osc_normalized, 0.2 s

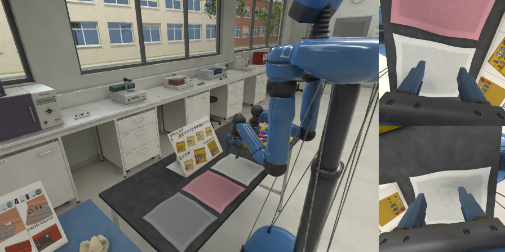R 353 -116 163, 14 0 -99, -99 0 -14, 62. L 352 104 163, 14 0 -99, 99 0 14, 62. Base. Camera -231 1095 832, 63 -67 -39, -74 -68 -3

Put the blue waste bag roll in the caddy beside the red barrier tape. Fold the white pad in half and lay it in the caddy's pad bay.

[0.003, 0.011, -0.045, -0.006, 0.017, 0.000, -0.31, 0.004, -0.008, -0.042, -0.006, 0.016, 0.000, -0.32, 0.000, 0.000, 0.000]
